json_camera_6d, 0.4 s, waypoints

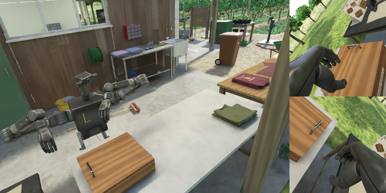R -567 313 1071, 9 88 47, 59 33 -74, 45, tips 15 17 124, 21 77 125, 4 77 125, -13 77 122, -27 79 109. L -274 160 1184, 13 97 22, 19 -24 95, 46, tips 15 -16 124, 21 -77 125, 4 -77 125, -12 -77 122, -28 -79 109. Base. Camera 982, -9 -88 -47
{"right": {"position": [-0.567, 0.313, 1.071], "rotation": [0.804, -0.342, 0.486, 0.587, 0.332, -0.738], "gripper": 0.045, "thumb": [0.015, 0.017, 0.124], "index": [0.021, 0.077, 0.125], "middle": [0.004, 0.077, 0.125], "ring": [-0.013, 0.077, 0.122], "little": [-0.027, 0.079, 0.109]}, "left": {"position": [-0.274, 0.160, 1.184], "rotation": [-0.973, 0.083, 0.217, 0.192, -0.241, 0.951], "gripper": 0.046, "thumb": [0.015, -0.016, 0.124], "index": [0.021, -0.077, 0.125], "middle": [0.004, -0.077, 0.125], "ring": [-0.012, -0.077, 0.122], "little": [-0.028, -0.079, 0.109]}, "base": [0.000, 0.000, 0.000]}

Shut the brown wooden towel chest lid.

{"right": {"position": [-0.567, 0.313, 1.072], "rotation": [0.804, -0.340, 0.487, 0.587, 0.332, -0.738], "gripper": 0.045, "thumb": [0.015, 0.017, 0.124], "index": [0.021, 0.076, 0.125], "middle": [0.004, 0.077, 0.125], "ring": [-0.013, 0.077, 0.122], "little": [-0.027, 0.079, 0.109]}, "left": {"position": [-0.262, 0.145, 1.204], "rotation": [-0.982, 0.115, 0.148, 0.119, -0.229, 0.966], "gripper": 0.046, "thumb": [0.015, -0.016, 0.124], "index": [0.021, -0.077, 0.125], "middle": [0.004, -0.077, 0.125], "ring": [-0.012, -0.077, 0.122], "little": [-0.028, -0.079, 0.109]}, "base": [0.000, 0.000, 0.000]}
